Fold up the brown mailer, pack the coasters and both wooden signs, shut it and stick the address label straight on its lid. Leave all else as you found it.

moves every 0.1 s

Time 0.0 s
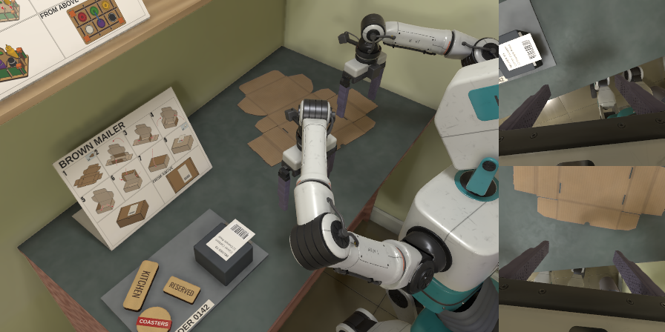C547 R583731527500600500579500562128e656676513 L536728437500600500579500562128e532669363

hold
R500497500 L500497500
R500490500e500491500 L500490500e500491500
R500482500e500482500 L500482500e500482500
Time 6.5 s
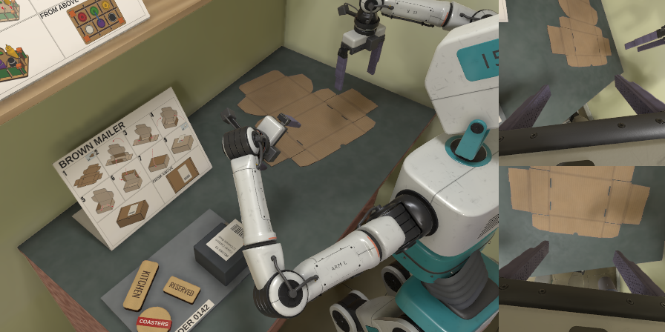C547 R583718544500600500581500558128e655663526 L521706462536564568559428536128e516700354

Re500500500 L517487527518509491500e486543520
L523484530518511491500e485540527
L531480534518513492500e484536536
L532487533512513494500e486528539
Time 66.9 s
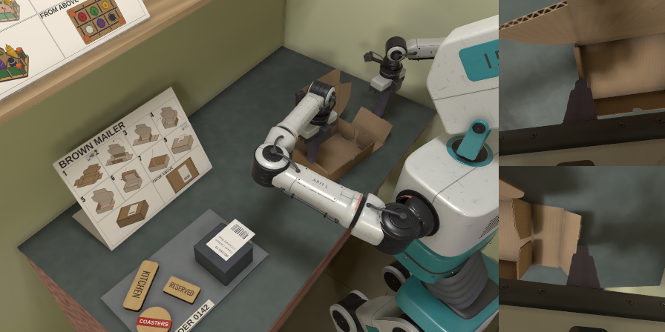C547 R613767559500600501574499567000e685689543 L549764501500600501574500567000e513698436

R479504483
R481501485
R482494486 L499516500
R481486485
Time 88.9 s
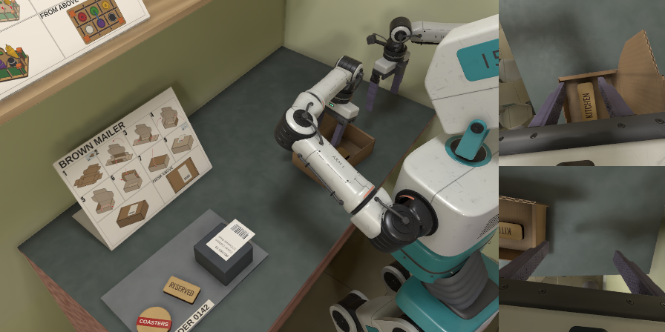C547 R613751559500600500574500567128e686682540 L553751499481597484433499575064e526682447

L454501456
L455501456
L455501455499500500500
L456501455499501499500
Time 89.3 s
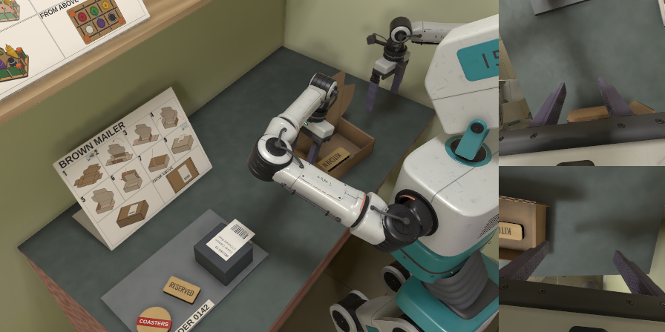C547 R613751559500600500574501567128e686682540 L535751482481597484433499575064e511684424

L457500455500503499508e482507443
L458500455500504499500e486510440
L458500454500506498514e491514439
L458501454500507497500e496518439
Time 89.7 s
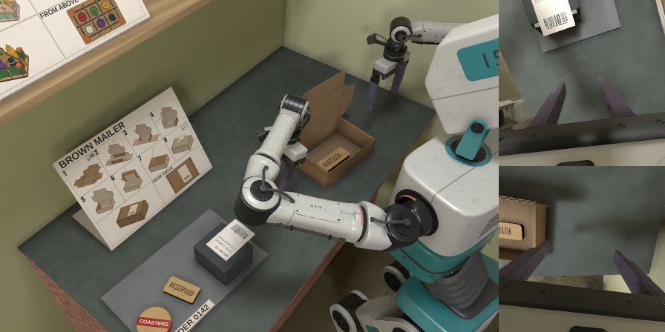C547 R613751559500600499574501567128e686682540 L514751459483597486439500579064e505689397

L459500454501507497519e502519441
L460500454501507497500
L460500454501507497506
L459500454501508497500
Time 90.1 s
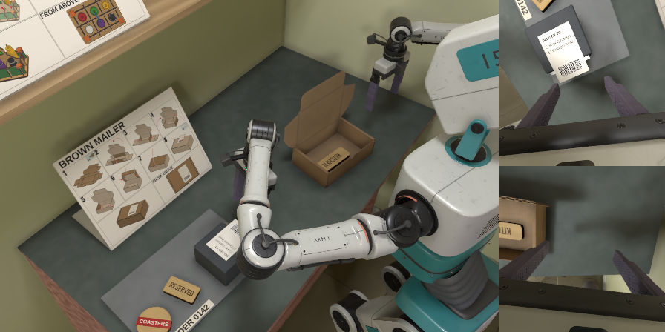C547 R613751559500600500574501567128e686682540 L497751439487599490448501585089e508699372

L459500454501508498506
L459500454501507498500
L459500454500507497506
L459500454500508497500
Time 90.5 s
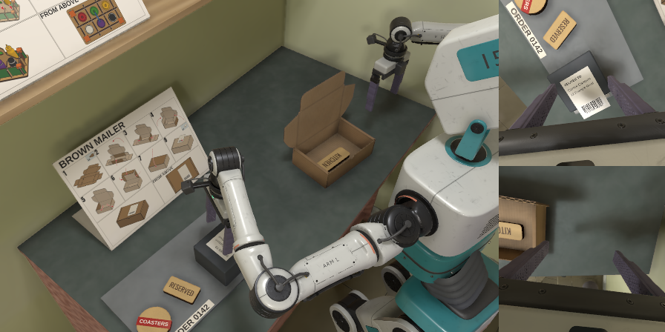C547 R613751559500600500574500567128e686682540 L479751418491599494458501591101e514707357

L459500454501508498506
L459499453501508498500
L459499454501508498506
L458500455501507498500
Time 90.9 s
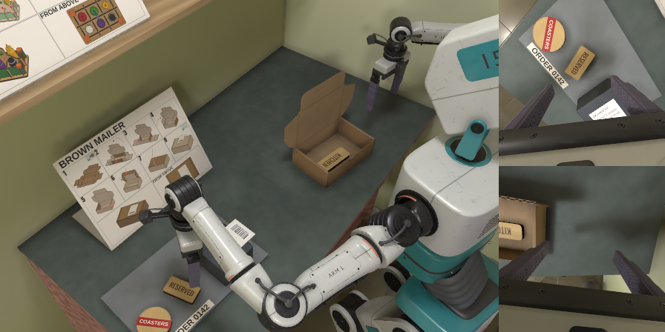C547 R613751559500600500574500567128e686682540 L461751398495600498470501595113e517710352

L458500454500507498506
L460501456500507498500
L463505460501507498500
L473522472500505499500
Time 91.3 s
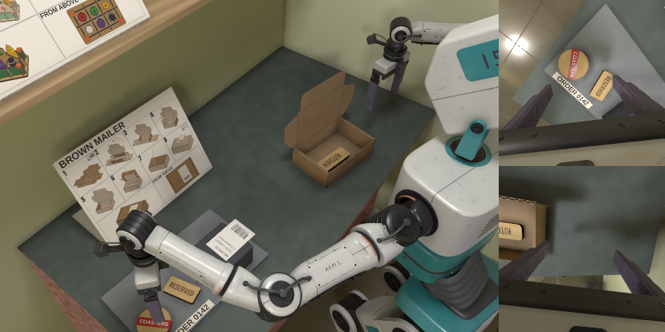C547 R613751559500600500574500567128e686682540 L445752378500600501480499598119e514706357

L485538487
L494530496499501501500
L498511499
hold
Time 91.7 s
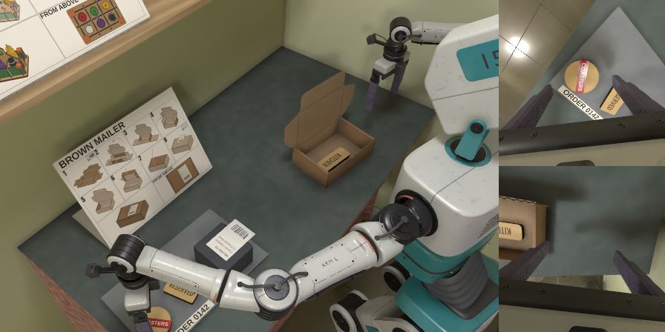C547 R613751559500600500574500567128e686682540 L441763374500600500483500598119e513707358

hold
hold
hold
L500515501
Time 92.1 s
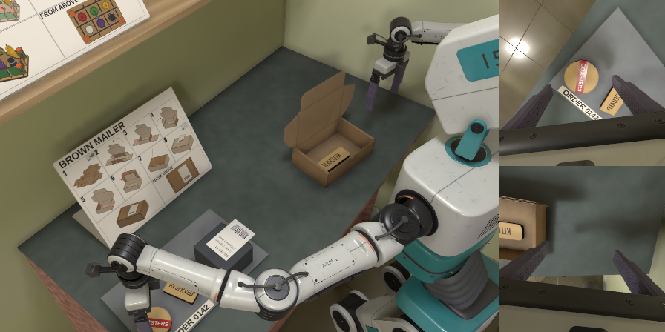C547 R613751559500600500574500567128e686682540 L441764374500600500483500598119e513707358

L501530500
L501532499
L500527500
L500520500
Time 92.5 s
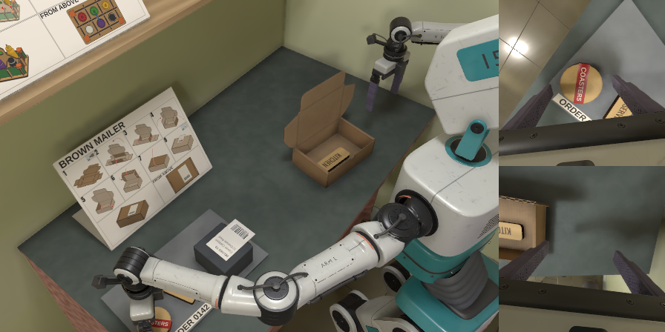C547 R613751559500600500574500567128e686682540 L441777374500600500482500598119e514709356

L500513500
L500506500
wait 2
L500499500500500500460
L500500500500500500460
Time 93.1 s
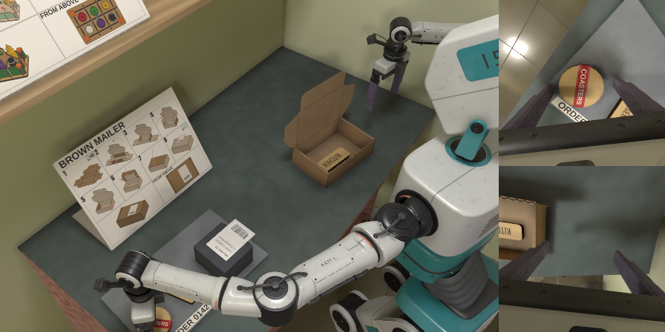C547 R613751559500600500574500567128e686682540 L441779374500600500482500598119e514709356

L500500501500500500460
L500500500500500500460
L500500500500500500478
hold
hold
